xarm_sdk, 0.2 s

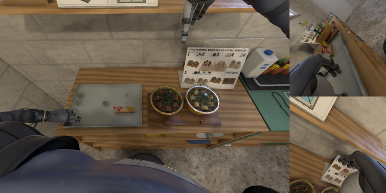R 553 -27 539, 0 0 -100, 100 0 0, 96, tips 15 -12 123, 21 106 124, 4 106 125, -13 107 122, -28 104 102. L 268 502 68, 29 -15 -94, -24 95 -22, 44, tips 15 -17 124, 23 -76 126, 6 -76 125, -10 -40 66, -22 -39 60. Base. Head 13 58. Camera 117 16 762, 52 12 -85, 23 -97 0
right.set_servo_cartesian([552.6, -27.0, 539.1, -180.0, 0.0, 90.0])
right.set_gripper_position(850)
right.move_thumb(15.0, -12.0, 123.1)
right.move_index(21.1, 105.6, 124.2)
right.move_middle(4.0, 106.2, 125.3)
right.move_ring(-12.5, 106.7, 121.6)
right.move_little(-28.1, 104.4, 102.2)
left.set_servo_cartesian([267.6, 502.0, 68.3, -166.7, 14.0, -162.6])
left.set_gripper_position(390)
left.move_thumb(15.3, -17.1, 124.5)
left.move_index(23.4, -76.0, 125.6)
left.move_middle(5.9, -76.4, 125.1)
left.move_ring(-10.2, -40.3, 66.0)
left.move_little(-21.8, -39.5, 59.7)
base.move(0.0, 0.0, 0.0)
head.move(13.1, 58.1)

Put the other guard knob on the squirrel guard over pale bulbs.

right.set_servo_cartesian([553.1, -27.4, 538.7, -180.0, 0.0, 90.0])
left.set_servo_cartesian([256.2, 532.0, 68.5, -171.8, 7.7, -153.6])
left.move_thumb(15.4, -17.3, 124.5)
left.move_index(23.5, -75.3, 125.5)
left.move_little(-21.1, -39.3, 58.9)
